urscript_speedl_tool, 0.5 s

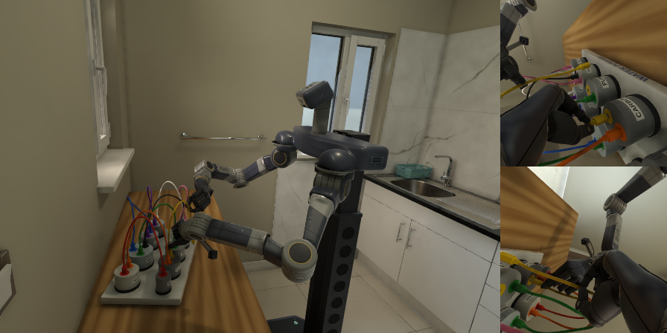R -205 453 982, -56 47 -68, 77 0 -63, 0, tips 17 39 107, 19 53 109, 7 45 63, -10 43 55, -22 42 51. L -251 547 894, -76 64 12, -19 -5 -98, 0, tips 15 -37 125, 16 -52 126, 7 -45 63, -10 -43 56, -22 -42 51. Base. Camera 1504, 2 26 97, 100 -6 0

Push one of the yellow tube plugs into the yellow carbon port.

speedl(in_tool([0.000, 0.000, -0.001, 0.00, 0.00, 0.00]), a=5) # right
rq_move(255) # right
set_thumb([0.000, 0.000, 0.000]) # right
set_index([0.000, 0.000, 0.000]) # right
set_middle([0.000, 0.000, 0.000]) # right
set_ring([0.000, 0.000, 0.000]) # right
set_little([0.000, 0.000, 0.000]) # right
speedl(in_tool([0.015, 0.001, 0.010, 0.00, 0.00, 0.00]), a=5) # left
rq_move(255) # left
set_thumb([0.000, 0.000, 0.000]) # left
set_index([0.000, 0.000, 0.000]) # left
set_middle([0.000, 0.000, 0.000]) # left
set_ring([0.000, 0.000, 0.000]) # left
set_little([0.000, 0.000, 0.000]) # left
set_base([0.000, 0.000, 0.000])
